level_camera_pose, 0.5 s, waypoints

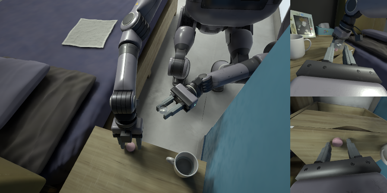R -98 575 163, -3 95 -30, 100 2 -5, 50. L 23 504 257, -81 -5 -59, -59 1 81, 29. Camera 600, -7 84 54, 100 8 0
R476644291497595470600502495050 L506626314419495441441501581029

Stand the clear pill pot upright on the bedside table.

R498614309497596471600501495050 L506626314419495441441501581016
